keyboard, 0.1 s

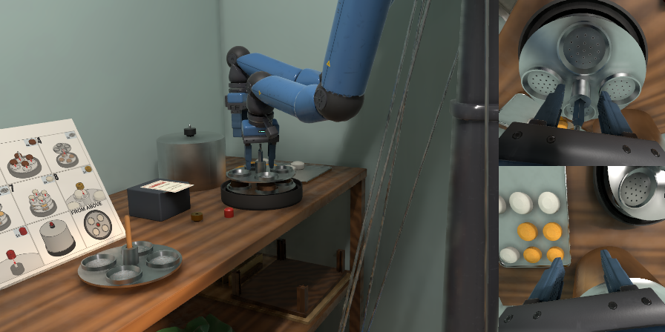R -31 237 1545, 0 100 0, -36 0 -93, 57. L 18 297 1349, -4 96 27, -99 -1 -12, 52. Base. Camera 398, -1 22 98, 100 4 0

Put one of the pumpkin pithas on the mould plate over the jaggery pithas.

R> f9 w9 e1 L> d1 r12 s2
